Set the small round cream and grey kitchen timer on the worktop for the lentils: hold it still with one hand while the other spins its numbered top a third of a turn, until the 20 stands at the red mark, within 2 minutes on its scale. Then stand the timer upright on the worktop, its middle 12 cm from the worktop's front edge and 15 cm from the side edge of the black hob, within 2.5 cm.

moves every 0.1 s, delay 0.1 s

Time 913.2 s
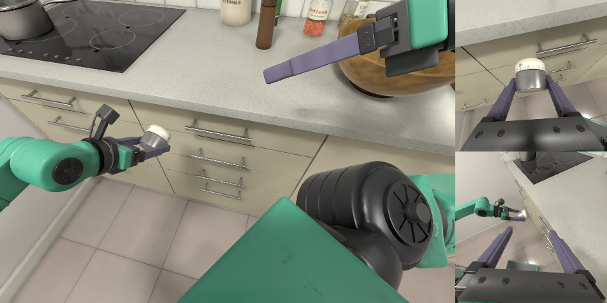C553 R517538315429559539563527573080e592566277 L451600333530564570592500461061e401564226

R500477498e500478500 L500476499e500478500
R500477498e500478500 L500477499e500478500
R500477499e500478499 L500477499e500478500
R500478499e500479499 L500477499e500478499
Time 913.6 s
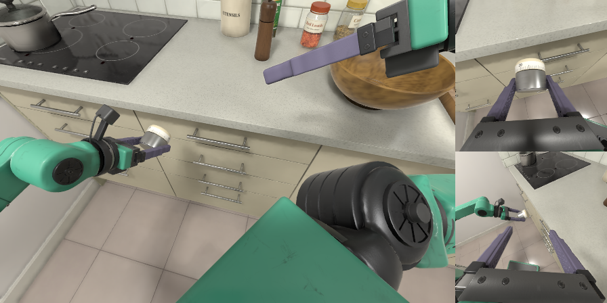C553 R517538315429559539563527573080e592566277 L451600333530565570592500461061e401564226

R500477498e500478500 L500476498e500478500
R500477498e500478500 L500477498e500478499
R500476498e500477501 L500476498e500478500
R500477498e500478500 L500476499e500478500
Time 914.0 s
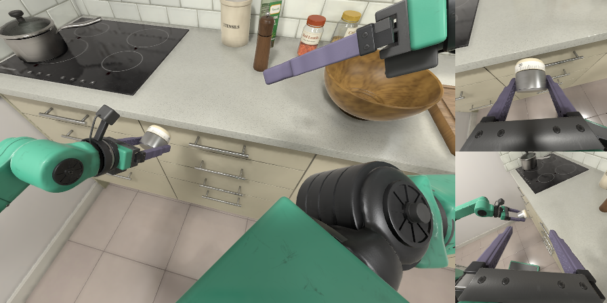C553 R517538315429559539563527573080e592566277 L451600333530564570592500461061e401564226

R500478498e500478499 L500477499e500478500
R500477498e500478500 L500477499e500478500
R500477498e500478501 L500476498e500478500
R500479499e500480499 L500478498e500479499
